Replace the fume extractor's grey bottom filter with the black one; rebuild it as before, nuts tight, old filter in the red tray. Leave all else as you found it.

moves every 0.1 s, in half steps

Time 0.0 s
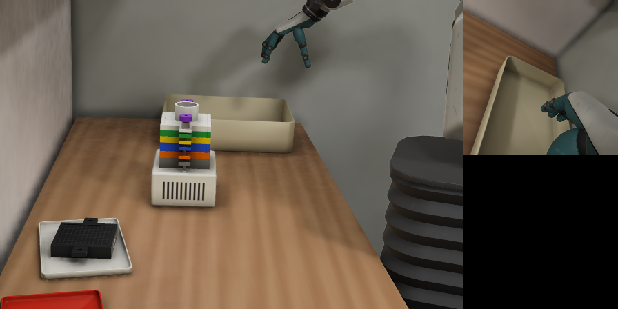C517 R543592764500600500405500531096t515488623i521606624m504606625r487607622l472604602e634514724

R503496497
hold
Ri501500500r500489501l500498501
Ri502500500m501500500r500458494l502476507
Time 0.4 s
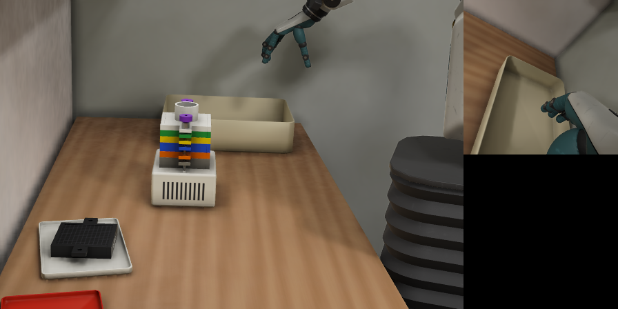C517 R543592764500600500405500531096t515488623i522605624m504606625r487600622l472603603e634514724

Rm502500500r502436467l506446496
Rm502500500r503448447l507438468
Ri501500500r502475456l504461454
Rl502488462
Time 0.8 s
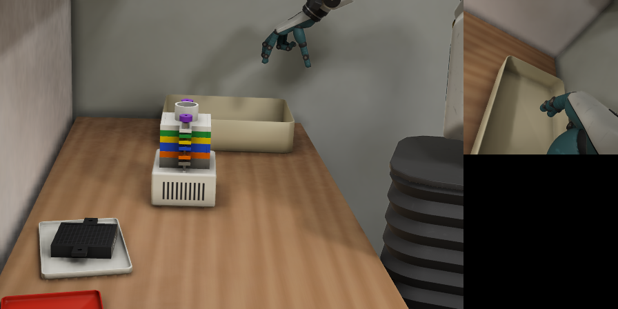C517 R543592764500600500405500531096t515488623i523605624m506606625r490539572l478538570e634513724

hold
Rr500501495l501500494
R502494495r500500498l500500498
Rr500500498e504512500
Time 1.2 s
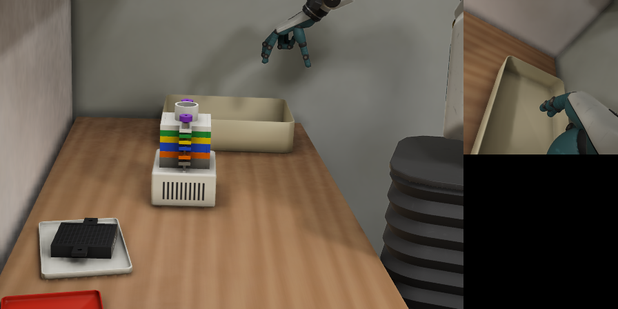C517 R543592764500600500405500531096t515488623i524605624m506606625r490540568l479539560e634513724

Rr500500498e509520501
Rr500500498e511530500
Re510530498
R501496497r500501499e508530499
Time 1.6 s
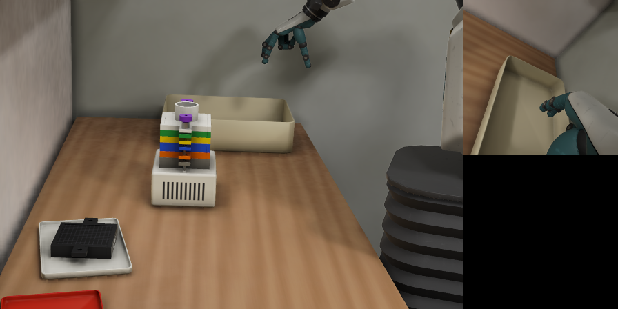C517 R543592764500600500405500531096t515488623i524605624m506606625r490539567l478539560e635518724

Re506524500
R501496497
R502496495
hold
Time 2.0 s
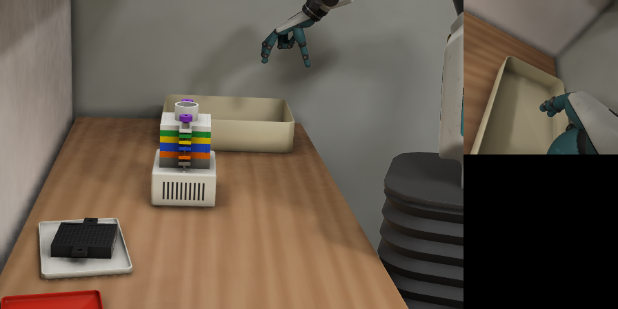C517 R543592764500600500405500531096t515488623i524605624m506606625r490540566l478539560e636520723

hold
hold
hold
hold
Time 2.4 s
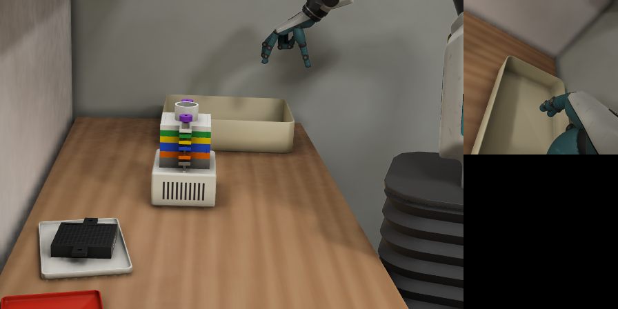C517 R543592764500600500405500531096t515488623i524605624m506606625r490540566l478539560e636520723

B498500503
B494499513
B488498528
B481497542
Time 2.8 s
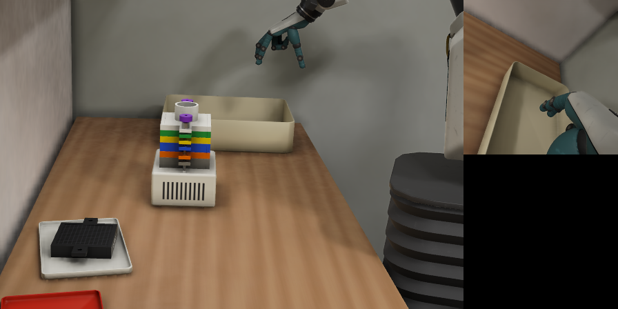C517 R537592759500600500403500525096t515488623i524605624m506606625r490540566l478539560e634521723

B475496554
B471495563
B469495569
B467495573
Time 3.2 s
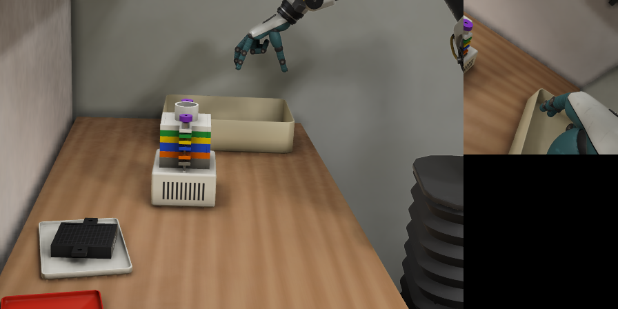C517 R525592740500600500400500509096t515488623i524605624m506606625r490540566l478539560e625521721

B467494574
B468494571
B471495565
B474496557
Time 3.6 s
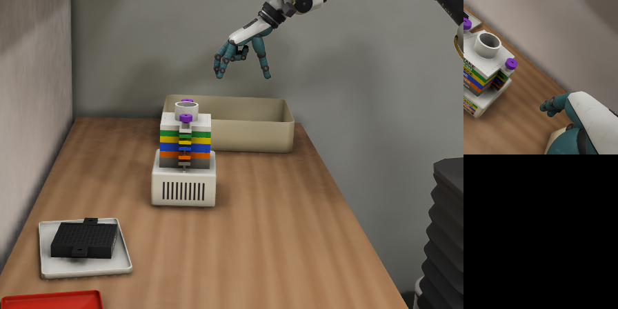C517 R513592714500600500401500488096t515488623i524605624m506606625r490540566l478539560e614520716

B479496546
B485497532
B493499517
hold
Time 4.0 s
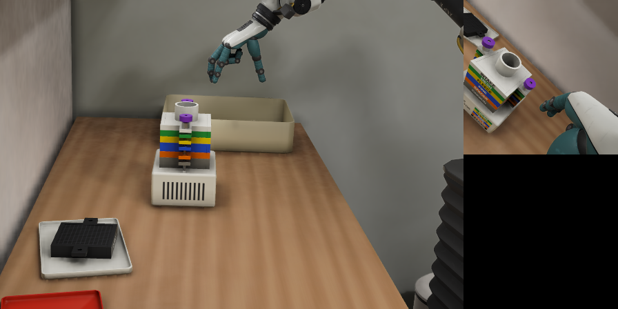C517 R509592701500600500403500478096t515488623i524605624m506606625r490540566l478539560e610520714

hold
hold
R504496499
hold
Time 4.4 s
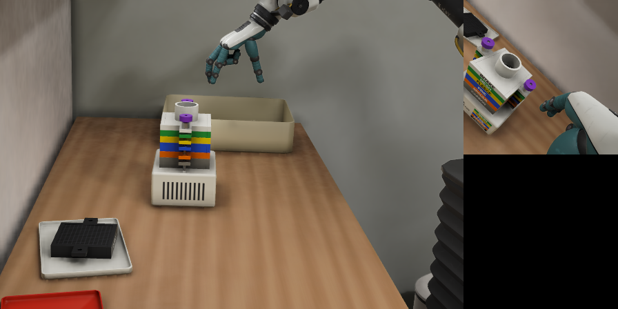C517 R509592701500600500402500478096t515488623i524605624m506606625r490540566l478539560e609520714

hold
hold
hold
hold
R504494500
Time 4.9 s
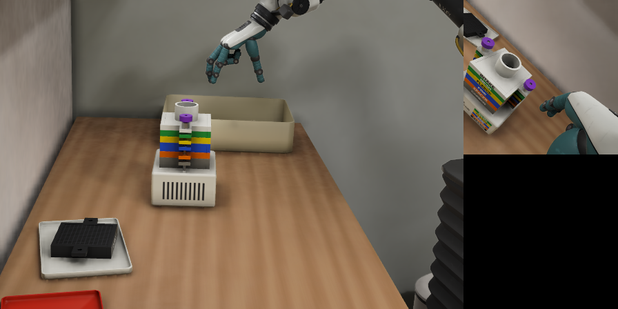C517 R509592701500600500402500478096t515488623i524605624m506606625r490540566l478539560e610520714

R504492505501500502500
R503486514501502504500
R502482523502502506500
R501478532502502506500
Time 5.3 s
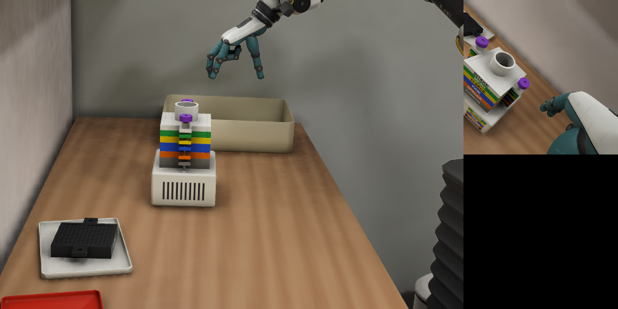C517 R508590704498600501402498479096t515488623i524605624m506606625r490540566l478539560e611522716

R502476540503502507500
R502472549503504507500
R505470558504506509500
R505472564504506509500
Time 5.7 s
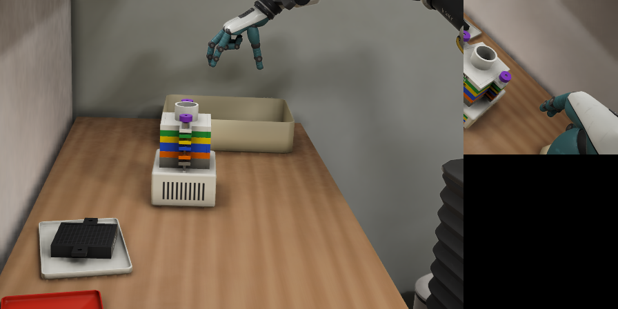C517 R508585715492600503402493482096t515488623i524605624m506606625r490540566l478539560e615528721

R507476568504508509500
R508478572504508509500
R511484573504510509500
R512492575504510509500
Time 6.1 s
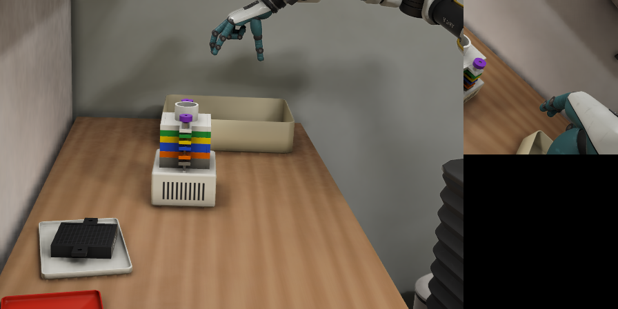C517 R509582730486599505402487487096t515488623i524605624m506606625r490540566l478539560e620540727

R512500570501512508500
R511510567500512504500
R508520559499512503500e487584505
R505528552500512500500e484586498
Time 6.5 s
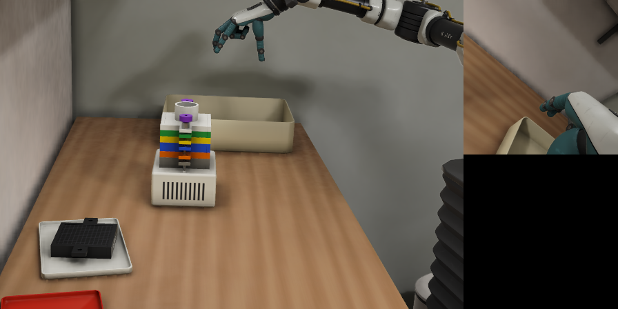C517 R510585744483598506401484495096t515488623i524605624m506606625r490540566l478539560e620557730

R501536536497512499500e470596488
R496542523496510495500
R490546506493508494500
R480548488493506494500
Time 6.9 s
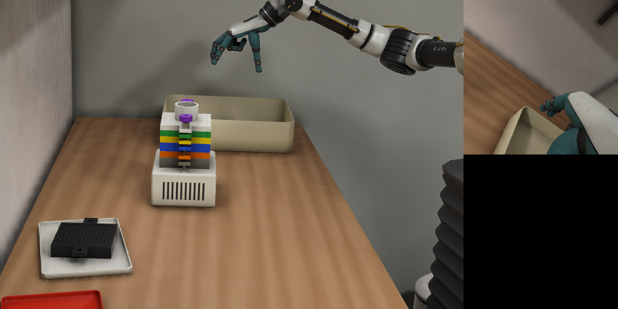C517 R509594748487599503401487502096t515488623i524605624m506606625r490540566l478539560e613575727

R473544474493504492500
R464538456493502492500
R456528440493500492500
R451518427495498493500
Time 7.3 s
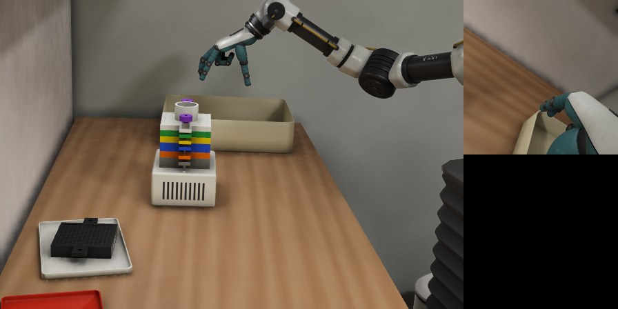C517 R501602739492600497400492504096t515488623i524605624m506606625r490540566l478539560e599587716

R449508417495496493500
R449498406495494493500
R451486399498492494500
R454476396500490494500
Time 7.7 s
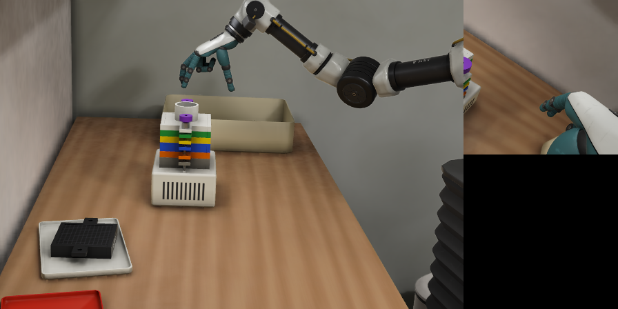C517 R490602720497600494400497499096t515488623i524605624m506606625r490540566l478539560e584590700

R459466394500490494500
R466458393502490493500
R471454397502490495500
R478450403503490497500
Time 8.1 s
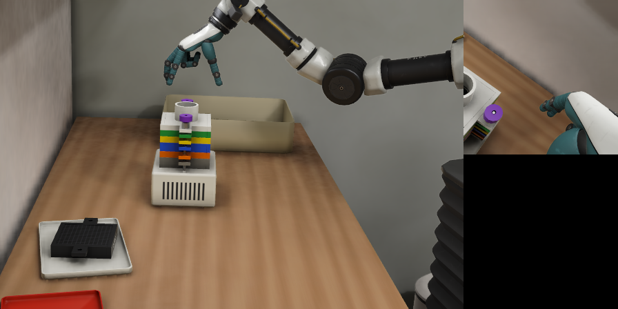C517 R483594700501600495400501492096t515488623i524605624m506606625r490540566l478539560e572586683

R483448410503490497500
R487448417505490496500
R493450426505490496500
R496454433506492498500
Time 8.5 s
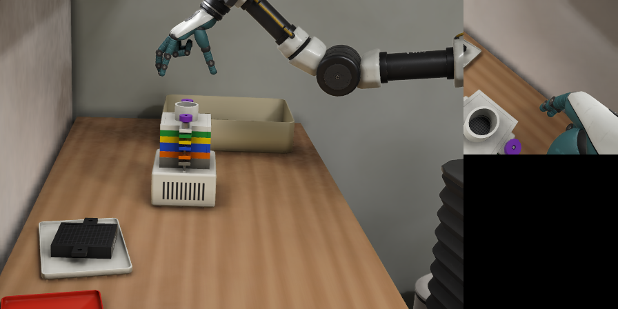C517 R480585684504600498401504486096t515488623i524605624m506606625r490540566l478539560e566578671

R500460444504494499500
R503466456504496499500
R503474469502496499500
R503482480
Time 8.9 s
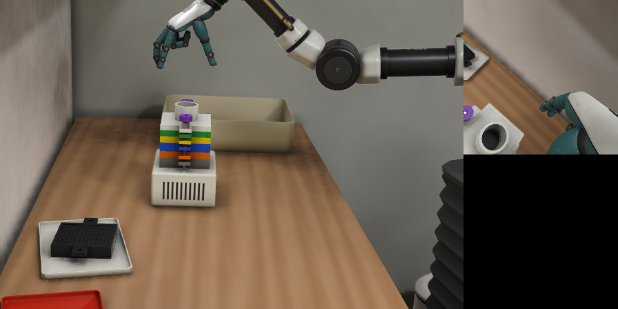C517 R480579676505600501402505483096t515488623i524605624m506606625r490540566l478539560e564574664

hold
R502494495
hold
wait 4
R507494497
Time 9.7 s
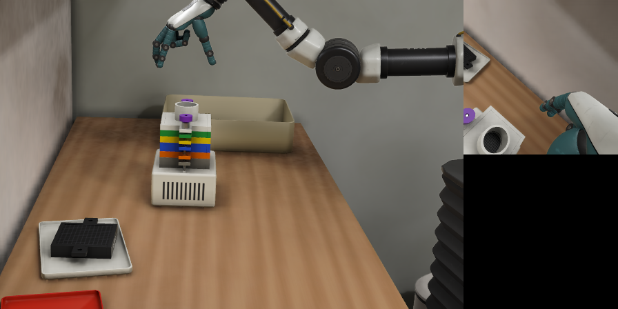C517 R479579675505600500402505483096t515488623i524605624m506606625r490540566l478539560e563573663

R507492497
hold
hold
hold
R503500492503508501500t500503501i500496501m500496500
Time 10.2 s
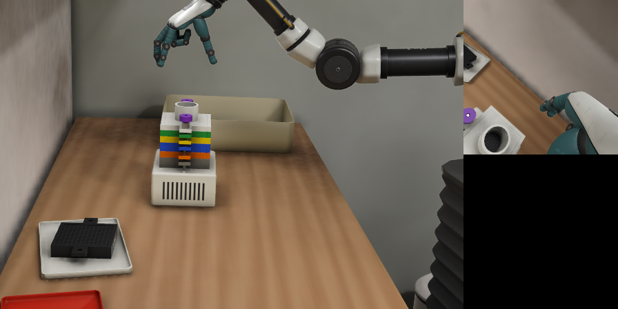C517 R480578675505600500402505483096t515488623i524605624m506606625r490540566l478539560e564573663

R505504485503518501500t500512501i500485501m500488500
R506510476501530502500m500488500
R506512472501536502500t500513500i500489500m500488500
R505514468501540502500t500511500i500489500m500488500
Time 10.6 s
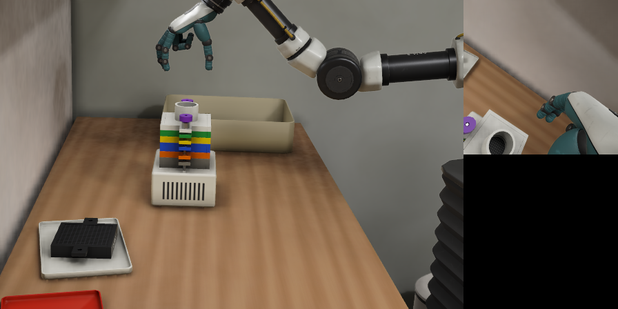C517 R480580672504600500400504500077t515500624i524590625m506594625r490540566l478539560e564579659

R505514468501540502500t500513500i500488500m500488500
R505514468501540502500t500514500i500489500m500488500
R506514470501540502500t500512500i500490500m500488500
R506512470503540501500t500509500i500495500m500495500
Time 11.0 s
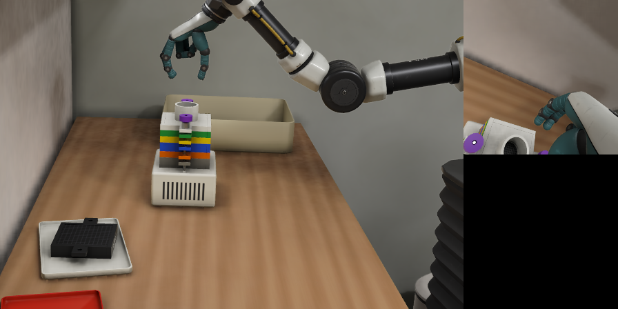C517 R481583666503600500403503525050t515514624i524578626m506581625r490540566l478539560e565584651

R506514470503542501500t500502500i500496500m500495500
R505514468501542502500t500502500m500497500
R505514468501540502500t500505499i500495499m500495499l501500499
R507514467500540500500t500502500i500499500m500499500l501500500
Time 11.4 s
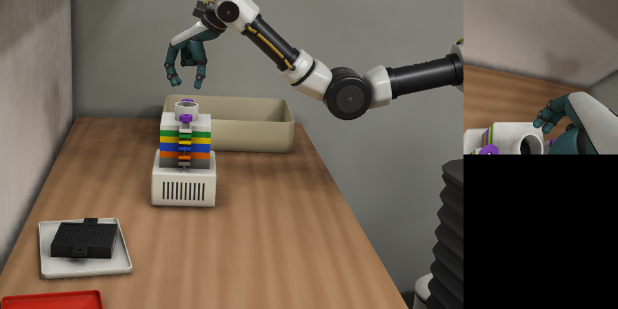C517 R481587660502600500416501554037t515520624i524572625m506573625r490540566l479539560e566585643

R507514467500540500500
R506512470501540502500i500502500
R506512470503540501500
R506514470503540501500
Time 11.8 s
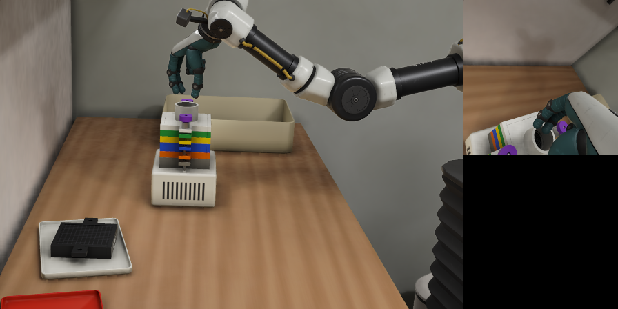C517 R482590655501600499431501573037t515521624i524572625m506573625r490540566l479539560e566584636

R506514470501540502500
R505510474501534502500
R505506481501526502500
R505502490
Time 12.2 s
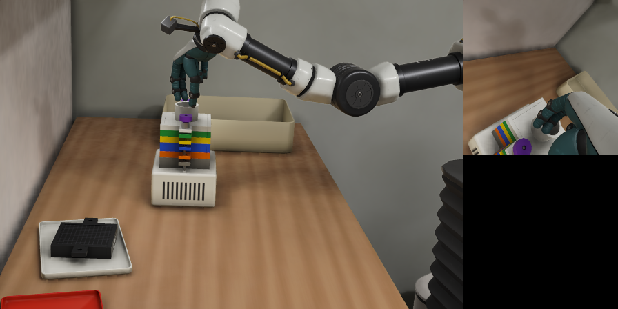C517 R482594649500600500454500589037t515521624i524573625m506573625r490540566l479539560e566580631

hold
R501496497500500500500
hold
hold
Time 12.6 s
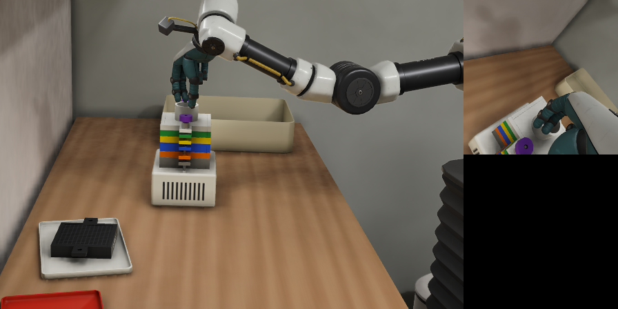C517 R482594649500600500455500589037t515521624i524573625m506573625r490540566l479539560e566579631

R504498499
R504508499i500499500m500499500
R504526499
R504538499
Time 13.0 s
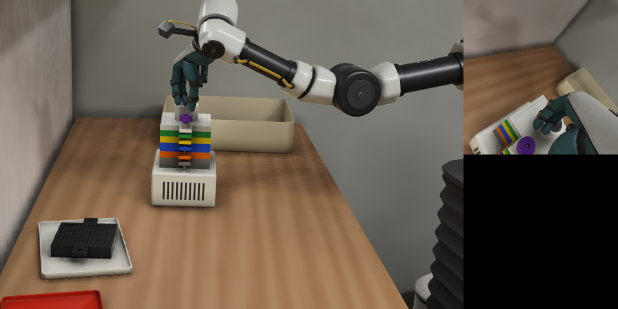C517 R482596649500600500455500589036t515521624i524572625m506573625r490540566l479539560e567581631

R503538497
R503528497
R504512499
R504502500
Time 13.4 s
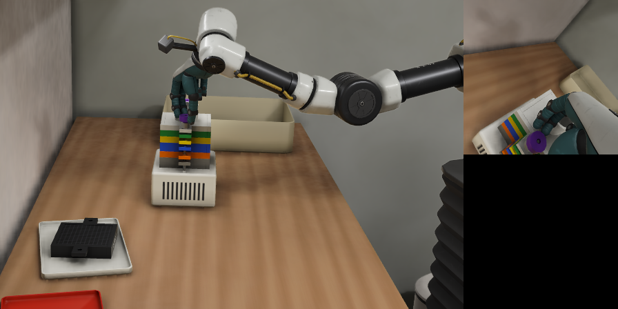C517 R482603648500600501455499589035t515521624i524572625m506571625r490540566l479539560e568585631

hold
Rt500505500i500496500m500496500
hold
Rt500505500i500496500m500496500
